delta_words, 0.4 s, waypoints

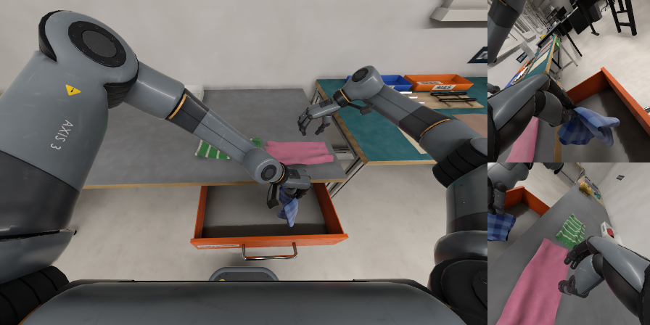R 270 438 500, 0 100 0, -100 0 8, 36, tips 16 21 124, 26 73 125, 6 73 125, -15 73 121. L 178 504 255, 15 99 4, -97 16 -18, 0, tips 16 -37 124, 24 -51 125, 6 -50 124, -13 -48 121. Base. Head 0 52. Camera 1359, 0 79 62, 100 0 0

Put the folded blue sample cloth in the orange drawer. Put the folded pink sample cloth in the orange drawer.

R right 0 close 1t500499500i500500500m500499500r500499500 L right 13 down 37 away 1t503481493i499512496m500504498r500500500 B500500500 E500500
